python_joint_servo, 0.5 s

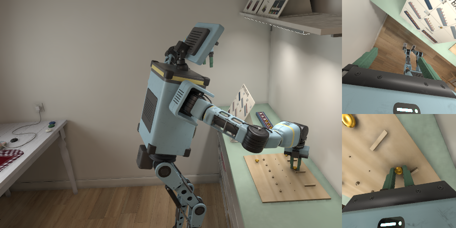R joints 74 58 -66 81 -106 80 -22, 504 -444 825, 0 0 -100, 67 -74 0, 21. L joints 148 62 -92 107 118 -115 51, 379 338 1249, 0 0 -100, 0 -100 0, 110. Torso joints 462. Base. Camera -387 -1434 1670, 23 90 -37, 95 -29 -10
right.servo_j([1.290, 1.021, -1.158, 1.414, -1.857, 1.396, -0.380])
right.gripper.move(0.021)
left.servo_j([2.588, 1.083, -1.602, 1.865, 2.064, -2.007, 0.887])
left.gripper.move(0.110)
torso.move(0.462)
base.move(0.000, 0.000, 0.000)

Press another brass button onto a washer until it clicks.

right.servo_j([1.322, 1.069, -1.134, 1.480, -1.831, 1.458, -0.342])
right.gripper.move(0.000)
left.servo_j([2.589, 1.083, -1.602, 1.866, 2.065, -2.007, 0.888])
